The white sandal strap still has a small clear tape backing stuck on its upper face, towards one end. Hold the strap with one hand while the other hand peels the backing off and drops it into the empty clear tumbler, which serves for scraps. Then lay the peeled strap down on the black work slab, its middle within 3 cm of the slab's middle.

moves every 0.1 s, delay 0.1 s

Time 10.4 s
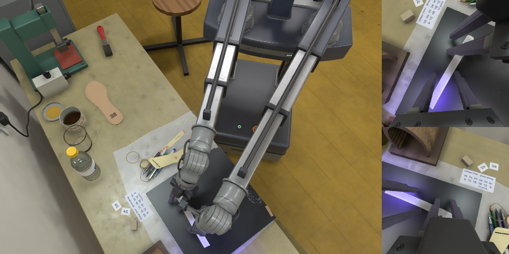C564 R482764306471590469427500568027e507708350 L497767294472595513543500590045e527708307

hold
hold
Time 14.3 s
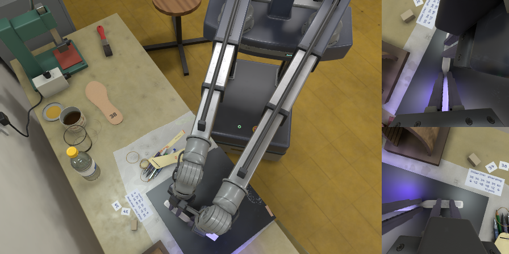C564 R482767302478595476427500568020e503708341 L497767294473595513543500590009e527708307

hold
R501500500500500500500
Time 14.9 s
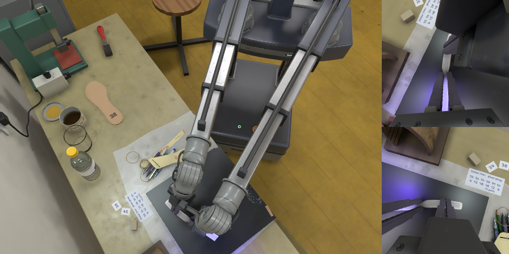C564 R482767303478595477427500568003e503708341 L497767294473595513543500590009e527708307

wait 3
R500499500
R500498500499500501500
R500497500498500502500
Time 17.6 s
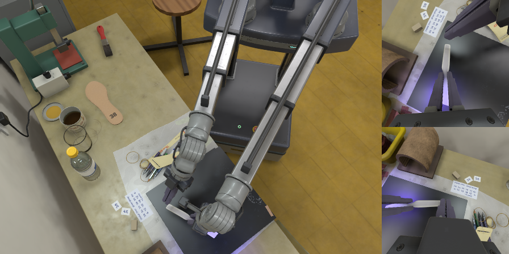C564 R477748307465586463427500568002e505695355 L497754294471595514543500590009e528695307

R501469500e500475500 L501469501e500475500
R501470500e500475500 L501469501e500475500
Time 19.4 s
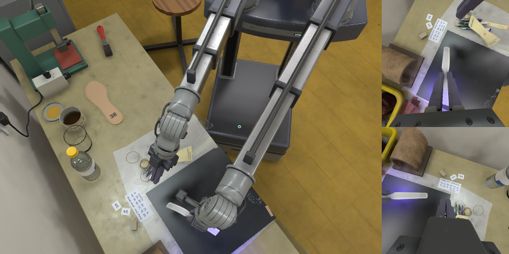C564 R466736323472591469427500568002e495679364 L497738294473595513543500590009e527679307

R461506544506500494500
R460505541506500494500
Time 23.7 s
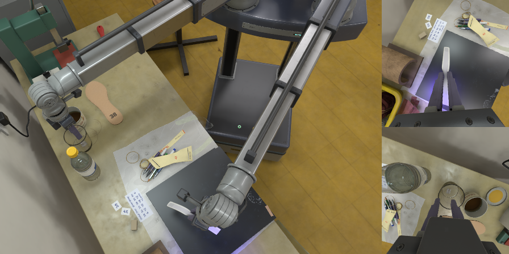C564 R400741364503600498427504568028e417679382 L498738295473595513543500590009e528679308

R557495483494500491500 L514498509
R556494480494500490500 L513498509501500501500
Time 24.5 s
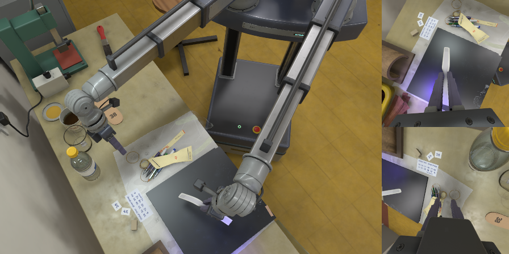C564 R441738346528594482432533565028e441679376 L507738301471595514543500590009e538679315

R542488462494500491500 L513498510501500501500
R541487460493500491500 L513498510
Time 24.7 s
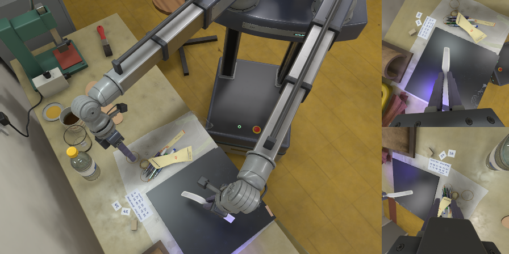C564 R450736339534591478434540564028e445679372 L510738303470594514543500590009e541679316

R538487460494500491500 L513498509
R529489468495500493500 L510498507500500501500
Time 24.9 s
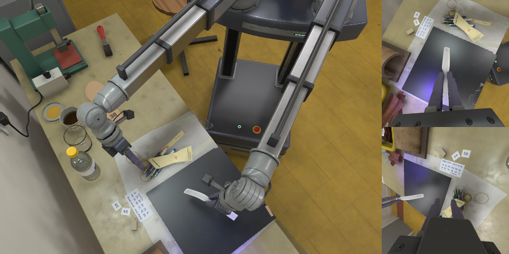C564 R458734331540588474436546562028e449679367 L512738305470594515543500590009e543679318

R519492478497500495500 L507498505
R509495489
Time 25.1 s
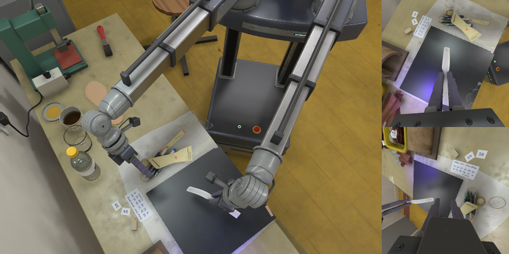C564 R464732324544585472439552560028e451679362 L514738306469594515543500590009e545679319

hold
R502498500
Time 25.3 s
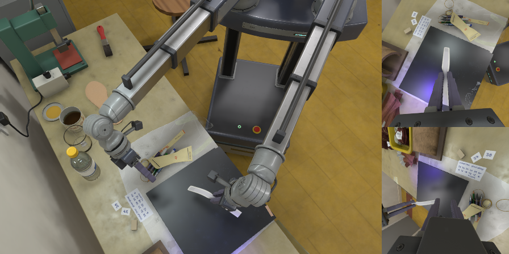C564 R466731321546584471440554560028e452679360 L515738307469594515543500590009e546679320

hold
hold
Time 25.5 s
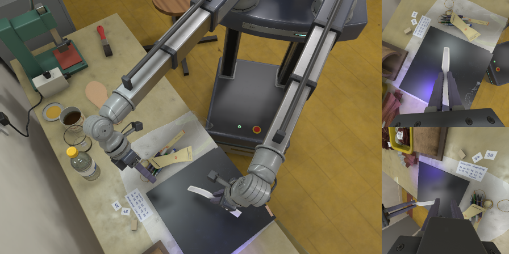C564 R466731321546584471440554559028e452679360 L515738307469594515543500590009e546679320

hold
R500498501
L501499501
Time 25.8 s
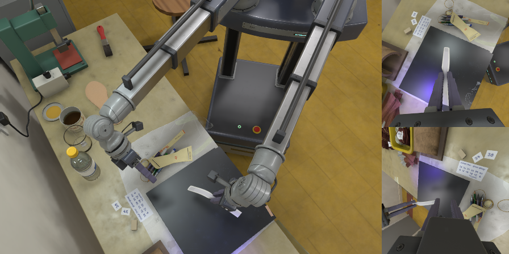C564 R466731321546584470440554559028e452679360 L515738307469594515543500590009e546679320

R500498501
hold
L501498501
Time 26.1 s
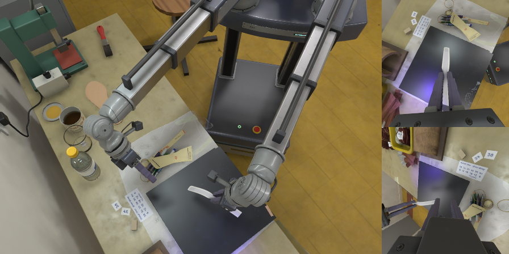C564 R466731321546584470440554559028e452679360 L515738307469594515543500590009e546679320

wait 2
R500500501 L501500501
R500505501e500507501 L501506501e500507500
R501513501e500515501 L501514501e500515500
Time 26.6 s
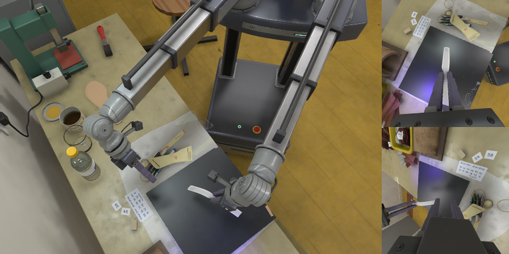C564 R466731321546584470440554559028e452679360 L515738307469594515543500590009e546679320

R501522500e501521500 L501522500e499521500
R501528500e503525499 L501528500e497525500
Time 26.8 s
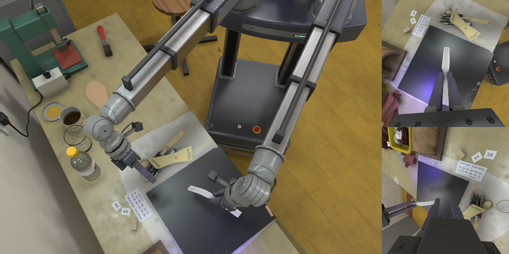C564 R466734321546584470440554559028e452681360 L515740307469594515543500590009e546681320

R501531500e503525498 L500531500e496525501
R501529501e503525499 L500530501e497525501
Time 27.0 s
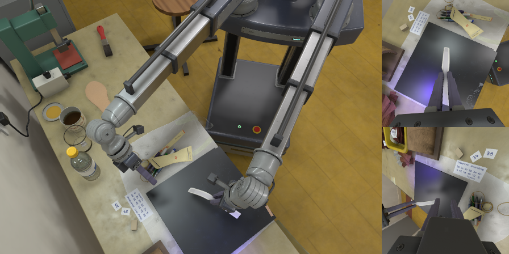C564 R466739321546584471440553560028e452686360 L515745307469594514543500590009e546686320

R501528501e501525500 L501530501e498525500
R500527501e500525501 L501529500e500525500
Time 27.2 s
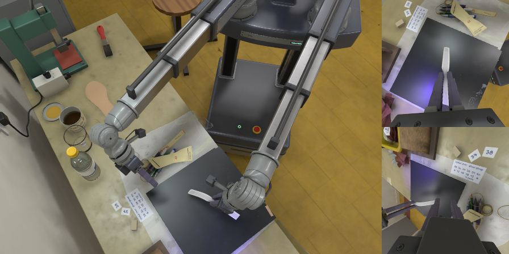C564 R466744321545585471439552560028e453691360 L515750307470594514543500590009e545691320

R501527501e500525500 L501529500e500525499
R501527501e500525500 L501528500e500525499
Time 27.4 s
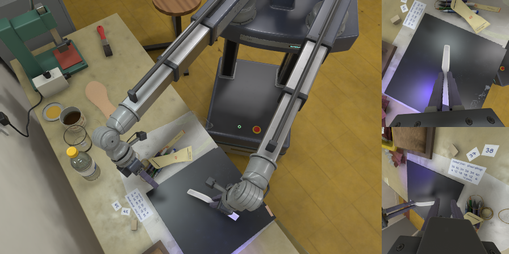C564 R466749321545585471439552560028e453696360 L515755307470595514543500590009e545696320

R501525500e500525501 L501527501e501525499
R500520500e497525502 L501522501e503525498
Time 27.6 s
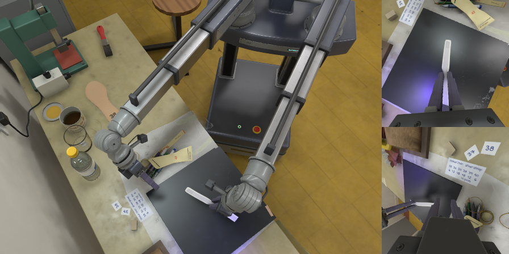C564 R466754322545585471439552560028e453701360 L515760307470594514543500590009e546701320

R500513500e497517502 L501514501e503517498
hold
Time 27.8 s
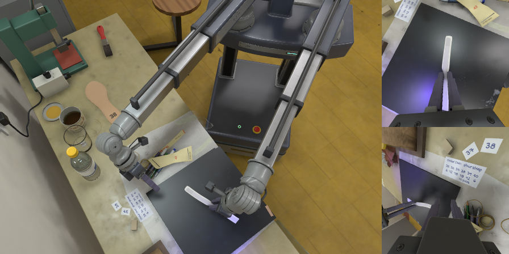C564 R466759321546584471440553560028e452706360 L515765307470594514543500590009e546706320

R501498501
hold
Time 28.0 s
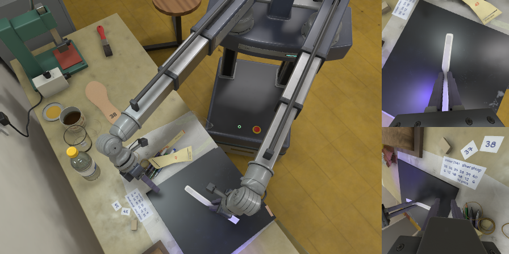C564 R466761321546584470440554559028e452708360 L515767307469594515543500590009e546708320

hold
hold
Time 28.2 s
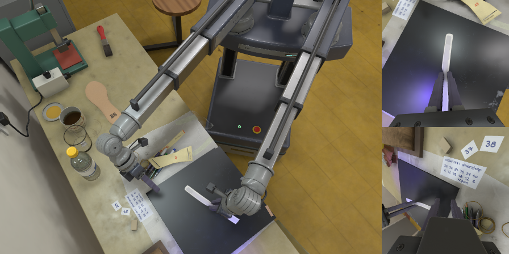C564 R466760321546584470440554559028e452708360 L515767307469594515543500590009e546708320

L500499500500500500529
hold
hold
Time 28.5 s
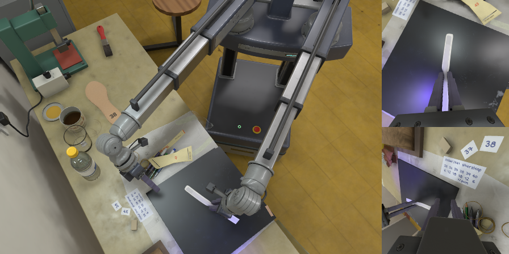C564 R466760321546584470440554559028e452708360 L515767307469594515543500590009e546708320

hold
hold
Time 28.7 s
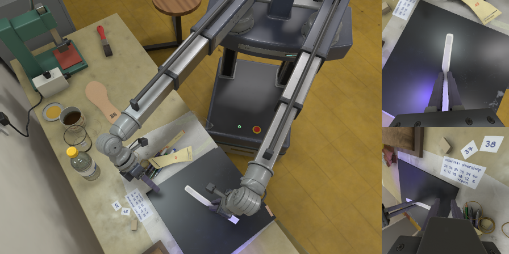C564 R466760321546584470440554559028e452708360 L515767307469594515543500590009e546708320

hold
hold
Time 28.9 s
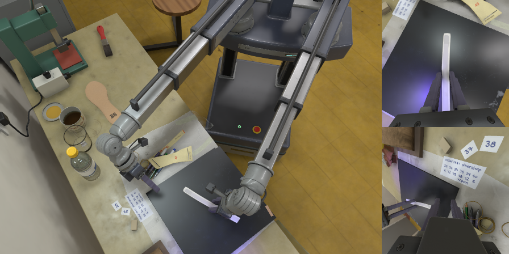C564 R466760321546584470440554559028e452708360 L515767307469594515543500590024e546708320

hold
hold
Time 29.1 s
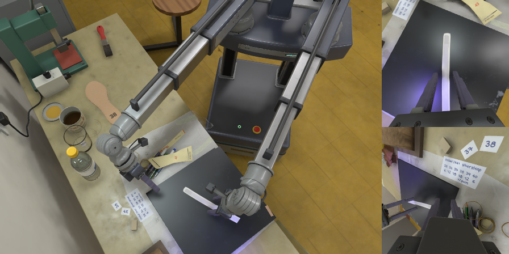C564 R466760321546584470440554559028e452708360 L515767307469594515543500590038e546708320

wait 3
R501497500 L501497501
R501492500e500493501 L501492501e500493500
R501484501e500486501 L501484501e500486500
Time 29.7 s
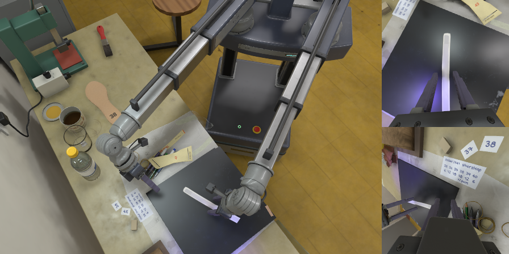C564 R466760321546584470440554559028e452707360 L515767307469594515543500590038e546707320

R501476501e499479501 L501476500e501479499
R501470501e498476502 L501470500e502476498
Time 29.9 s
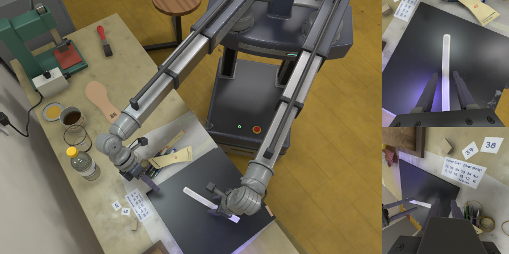C564 R466758321546584470440554559028e452705360 L515764307469594515543500590038e546705320

R501466500e497475502 L501467500e503475498
R500467500e497475502 L500467501e503475499
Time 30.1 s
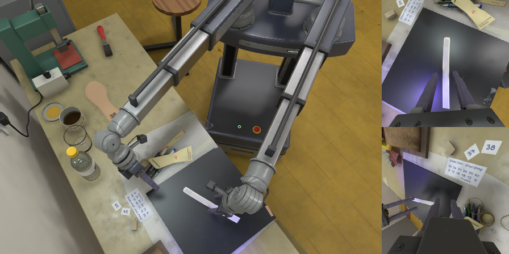C564 R466753321546583470440554559028e452700360 L515759307469594515543500590038e547700320

R500468501e498475502 L500468501e501475499
R501469501e499475501 L501468501e501475500
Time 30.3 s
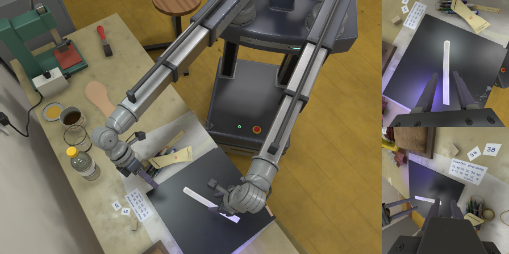C564 R466747321547583470441555559028e451695361 L515754307468593515543500590038e547695320

R501469501e500475501 L501468501e501475500
R501470500e500475500 L501469501e500475500
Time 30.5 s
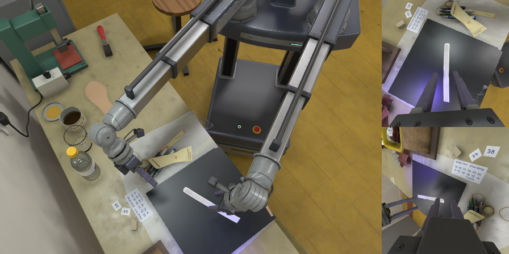C564 R466742322548583470441556559028e451690361 L515749307467593515543500590038e547690320

R501470500e500475500 L500469500e500475500
R501470500e500475500 L500469500e499475500
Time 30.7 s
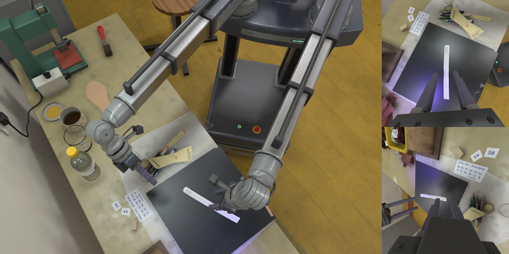C564 R466737321547583470441556559028e451685361 L515744307467593515543500590038e547685320

R501473501e502475500 L501473500e498475500
R501480501e503480499 L501479501e497480502
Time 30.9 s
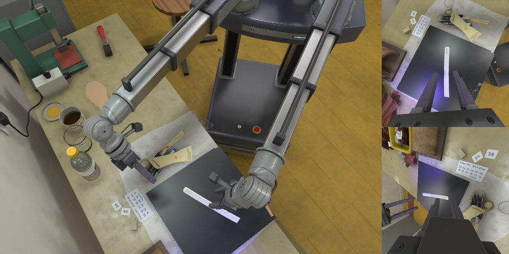C564 R466732321547583470441555559028e451680361 L515739307468593515543500590038e547680320

hold
hold
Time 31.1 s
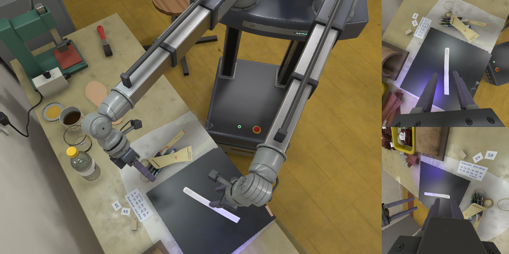C564 R466728321546583470440554559028e452676360 L515735307469594515543500590038e546676320

hold
hold
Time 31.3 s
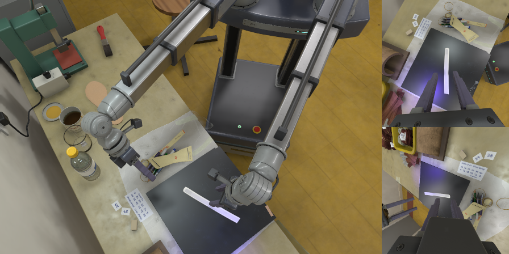C564 R466728321546584470440554559028e452675360 L515734307469594515543500590038e546675320

hold
hold
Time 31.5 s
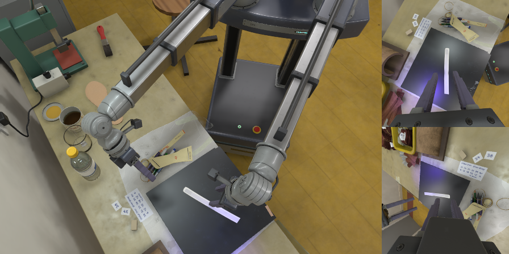C564 R466728321546584470440554559028e452675360 L515734307469594515543500590038e546675320

hold
hold
